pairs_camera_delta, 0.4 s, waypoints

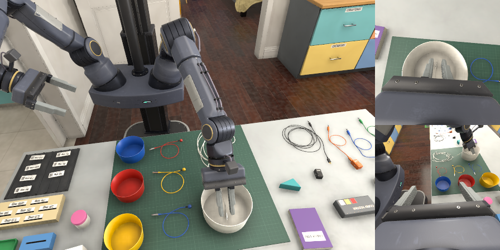R -363 -77 681, 85 32 42, 11 68 -73, 110. L 107 233 622, 12 99 10, -99 12 -4, 20. Camera 647, -5 -72 -69

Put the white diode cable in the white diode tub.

R: position x=+0 y=+0 z=+0 rotation rx=-0.1 ry=+0.0 rz=+0.0 | L: position x=-12 y=-82 z=-10 rotation rx=-0.6 ry=+2.2 rz=+2.2
